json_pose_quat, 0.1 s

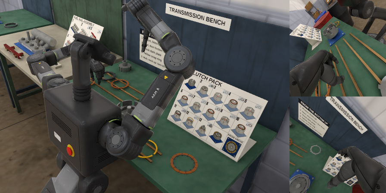R 434 49 1272, 0 0 -100, 100 0 0, 96, tips 15 -12 123, 21 106 124, 4 106 125, -13 107 122, -28 104 102. L 370 454 943, 0 -1 -100, 3 100 -1, 30, tips 15 -15 124, 15 -78 125, 6 -44 74, -10 -40 66, -21 -39 60. Base. Camera -355 -711 1713, 59 60 -55, 72 -69 2
{"right": {"position": [0.434, 0.049, 1.272], "rotation": [0.001, -0.707, -0.707, 0.002], "gripper": 0.096, "thumb": [0.015, -0.012, 0.123], "index": [0.021, 0.106, 0.124], "middle": [0.004, 0.106, 0.125], "ring": [-0.013, 0.107, 0.122], "little": [-0.028, 0.104, 0.102]}, "left": {"position": [0.370, 0.454, 0.943], "rotation": [0.001, -0.017, -1.000, 0.006], "gripper": 0.030, "thumb": [0.015, -0.015, 0.124], "index": [0.015, -0.078, 0.125], "middle": [0.006, -0.044, 0.074], "ring": [-0.010, -0.040, 0.066], "little": [-0.021, -0.039, 0.060]}, "base": [0.000, 0.000, 0.000]}

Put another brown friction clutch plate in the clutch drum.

{"right": {"rotation": [0.001, -0.707, -0.707, 0.003]}, "left": {"position": [0.377, 0.510, 0.934], "rotation": [0.002, 0.035, -0.999, 0.002], "gripper": 0.031, "thumb": [0.015, -0.016, 0.124], "middle": [0.006, -0.043, 0.075]}}
